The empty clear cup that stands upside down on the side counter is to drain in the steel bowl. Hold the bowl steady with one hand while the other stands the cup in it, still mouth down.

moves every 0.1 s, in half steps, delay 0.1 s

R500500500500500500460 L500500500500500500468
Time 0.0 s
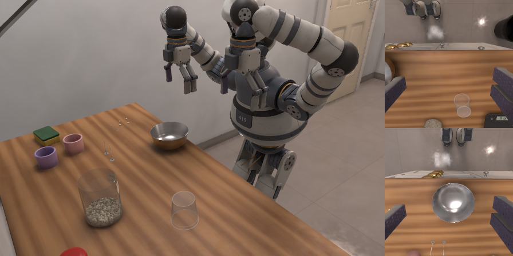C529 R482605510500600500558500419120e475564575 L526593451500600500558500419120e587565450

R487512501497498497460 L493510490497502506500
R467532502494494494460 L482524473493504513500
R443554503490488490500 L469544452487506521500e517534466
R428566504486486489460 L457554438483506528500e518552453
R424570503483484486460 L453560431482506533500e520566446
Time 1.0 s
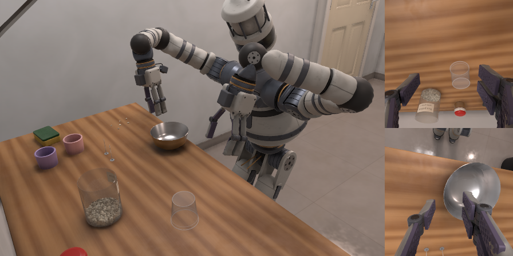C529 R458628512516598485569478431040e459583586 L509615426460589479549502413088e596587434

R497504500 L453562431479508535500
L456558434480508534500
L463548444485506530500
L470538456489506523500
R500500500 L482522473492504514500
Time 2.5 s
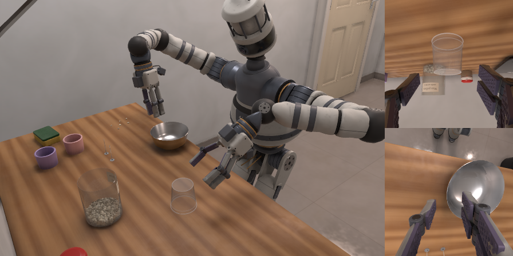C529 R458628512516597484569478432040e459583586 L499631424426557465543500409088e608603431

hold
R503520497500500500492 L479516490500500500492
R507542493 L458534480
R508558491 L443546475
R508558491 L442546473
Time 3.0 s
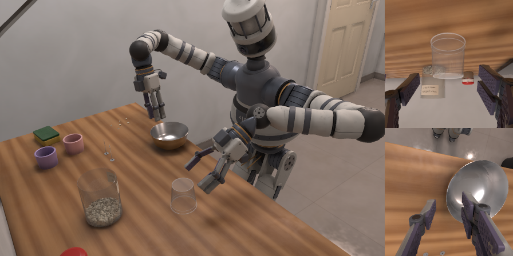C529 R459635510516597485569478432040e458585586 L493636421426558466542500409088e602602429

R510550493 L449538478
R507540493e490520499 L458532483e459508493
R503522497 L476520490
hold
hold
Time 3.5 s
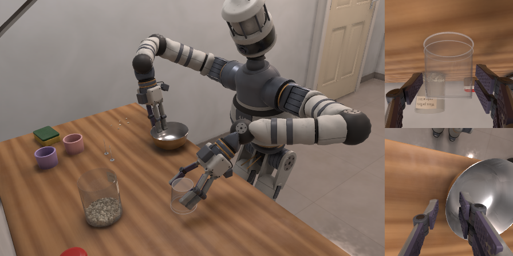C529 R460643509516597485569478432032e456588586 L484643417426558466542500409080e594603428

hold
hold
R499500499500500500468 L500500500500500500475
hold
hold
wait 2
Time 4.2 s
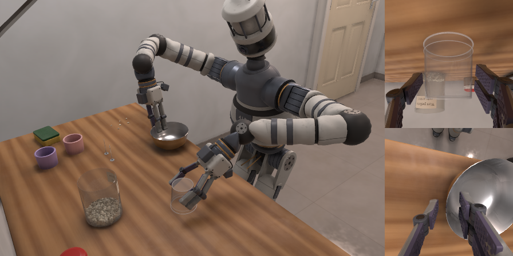C529 R460643509516597484569478432032e456588586 L484643417426557465542500409080e594603428

hold
hold
hold
L500492500
L499478499
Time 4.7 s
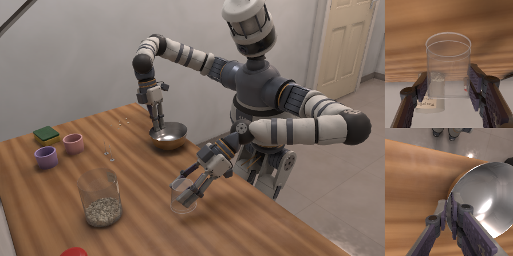C529 R460643509516597484569478432006e456588586 L484643417426557465542500409057e594603428

L499472499
L500480500
hold
hold
hold
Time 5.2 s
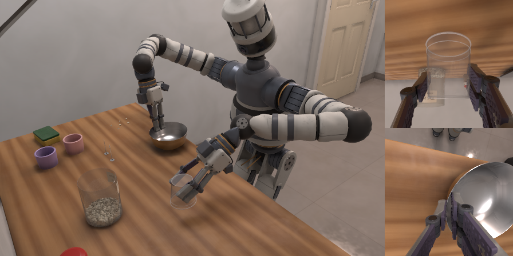C529 R460643509516597484569478432006e456588586 L484639417426558465542500409057e594601428

L492498537500514500500
L485496578500526500500
L478494610500538500500
L478494619500540500500
L476490623500544500500
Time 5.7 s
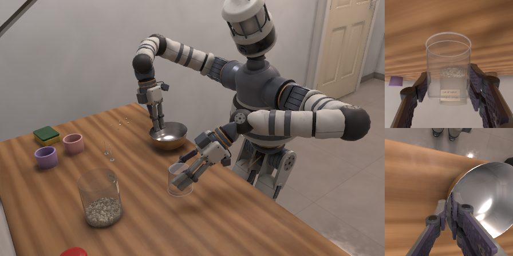C529 R460643509516597484569478432006e456588586 L481638435420557481523500403057e592600429

L476484623500544500500
L479464617500544500500
L479446612501544501500e470468510
L482434609501542501500e468466513
L481440610501542499500e459468513
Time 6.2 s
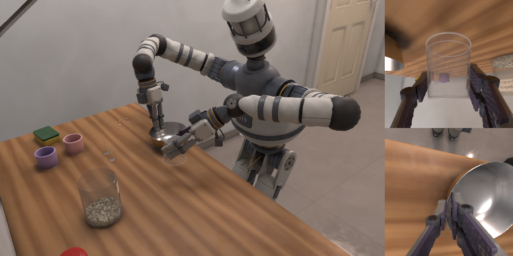C529 R460643509516597484569477432006e456588586 L476630460418557507491500400057e586594430

L482456617500540500500
L483482622501538501500
L485500620501534501500
L486512610503530500500
L487532581501522499500e448506510
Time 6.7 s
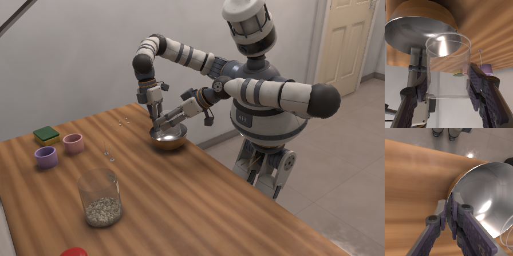C529 R460643509516597484569477432006e456588586 L472624488424558531462500408057e574587434

L490552550500514500500
L492568523
R501500499 L493568513
L496562507
L496546504
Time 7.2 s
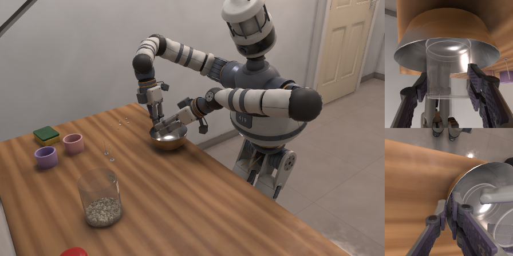C529 R460642509516597484569478432006e456588586 L470637498427558538454500411057e564590436

L499526501
hold
hold
L500502500500500500515
hold
hold
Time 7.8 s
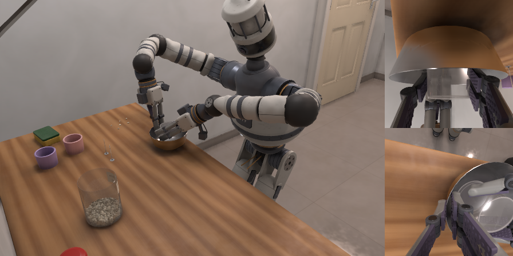C529 R460643509516597484570478432006e456588586 L469642499427557538454500411057e562593435

hold
hold
hold
L501496499
L514484491
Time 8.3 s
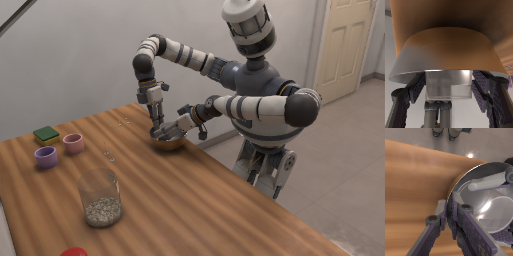C529 R460642509516597484569478432006e456588586 L469642499427558538454500411072e562594435

L530468484
L547450476
L555440470e578482487
L562434466
L565432466
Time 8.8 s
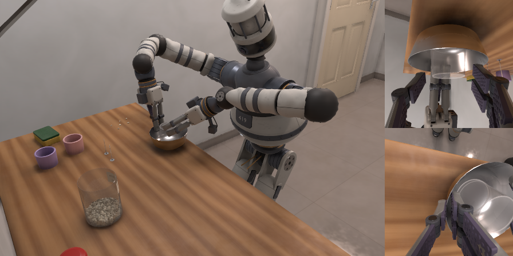C529 R460642509516597484569477432006e456588586 L480630493427557537454500411072e577589433

L568432466
L566434467
L558442470
L548452474
L528472486
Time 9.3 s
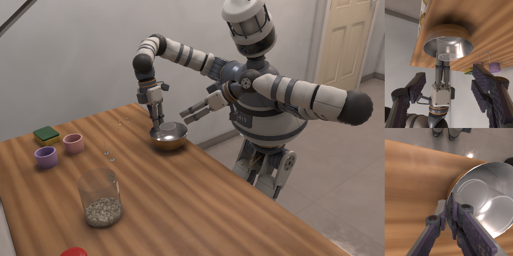C529 R460642509516597484569478432006e456588586 L495615485427557537454500411072e596592432

L511488494
hold
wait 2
R500500500500500500510
hold
hold
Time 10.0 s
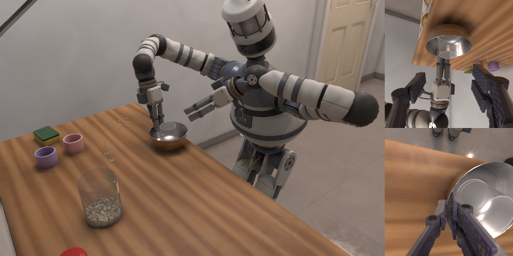C529 R460643509516597484570477432006e456588586 L497614484427558538454500411072e598592432

hold
hold
hold
R497488503
R494464506
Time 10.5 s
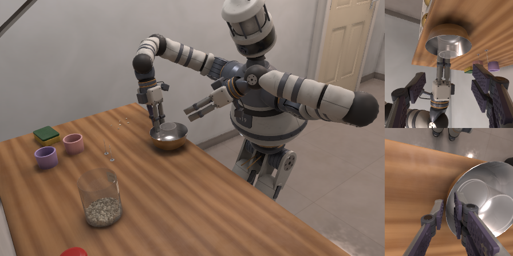C529 R460642509516597484569477432016e456588586 L497614484427558538454500411072e597592432

R493440510
R492426511
R493438510
R494464506
hold
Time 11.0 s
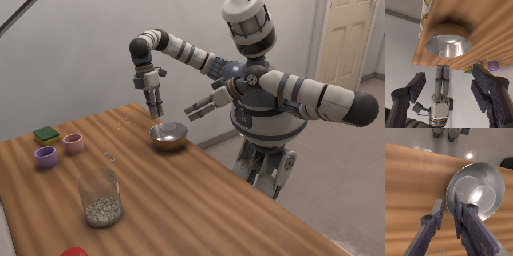C529 R459628511516597484569477432016e459583587 L497614484427557538454500411072e598592432

hold
hold
R500484500500500500540 L500500500500500500540
R500468500500500500540 L500500500500500500540
R500460500500500500540 L500500500500500500540
R501466499500500500540e506492494 L500500500500500500540
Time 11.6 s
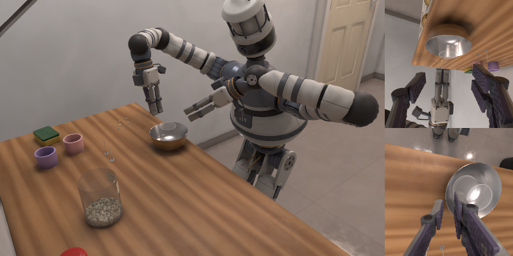C529 R458625512516597484569477432016e460581586 L497614484427558538454500411072e598592432

R500480500500500500540e501498496 L500500500500500500536
R500492500500500500540
R500500500500500500540
R500500500500500500540
R499502499500500500540
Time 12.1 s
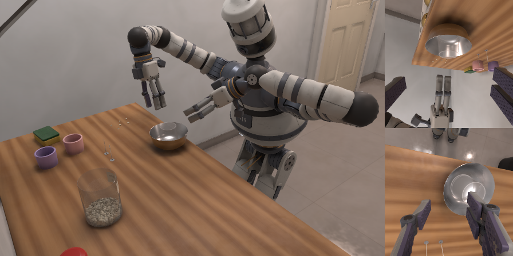C529 R459621512516597484570477432056e460580586 L497614484427557538454500411120e597592432

R499500499500500500540
R500500500500500500540
R500500500500500500537
hold
hold
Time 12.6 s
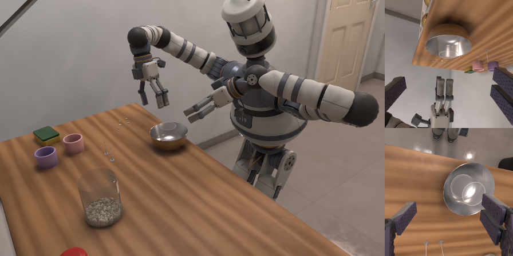C529 R458621511516597484570477432096e460580585 L497614484427557538454500411120e597592432

hold
hold
hold
hold
hold
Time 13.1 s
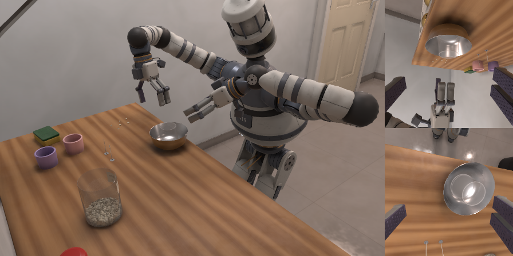C529 R458621511516597484570477432120e460580585 L497614484427558538454500411120e597592432

hold
hold
hold
hold
hold
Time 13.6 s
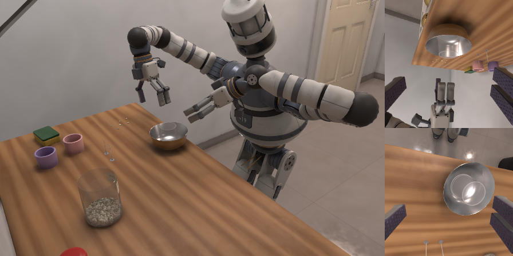C529 R458621511516597484570477432120e460580585 L497614484427558538454500411120e597592432

hold
hold
hold
hold
hold
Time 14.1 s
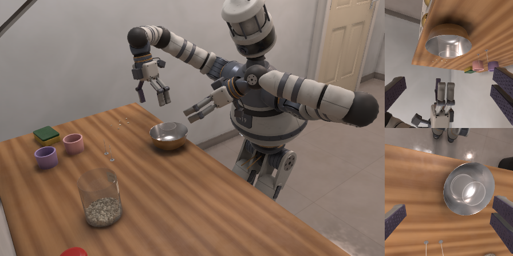C529 R458621511516597484570477432120e460580585 L497614484427558538454500411120e597592432

done
